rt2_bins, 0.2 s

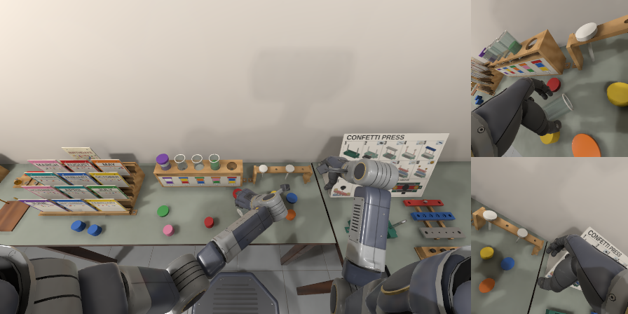R 458 -326 1012, 0 1 -100, 99 -13 0, 56, tips 15 11 125, 23 82 126, 6 83 125, -10 40 66, -22 39 60. L 426 -54 849, 0 -1 -100, -76 -65 0, 57, tips 15 -11 124, 24 -83 125, 6 -83 125, -10 -40 66, -21 -39 60. Base. Head 0 52. Camera 108 -2 1588, 61 0 -79, 0 -100 0

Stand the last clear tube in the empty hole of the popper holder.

0 128 128 128 128 128 128 105 128 128 128 128 128 128 128 128 128 128 128 128 128 128 128 129 128 116 128 128 128 130 128 126 128 128 130 128 128 131 128 128 128 128 128 128 128 128 128 128 128 128
